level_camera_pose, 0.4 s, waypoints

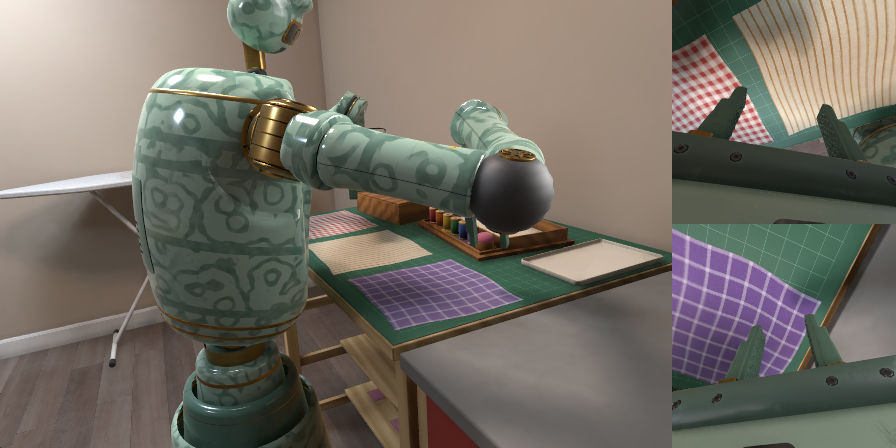R 256 277 815, 11 99 8, 82 -5 -56, 45. L 34 247 1213, 0 100 0, -25 0 -97, 78. Base. Camera 1164, -2 26 96, 100 8 0
R564569454511599508582495444045 L509562553500600500475500403078 B500500500

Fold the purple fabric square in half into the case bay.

R558571448507600506596495472045 L516566531500600499443499418067
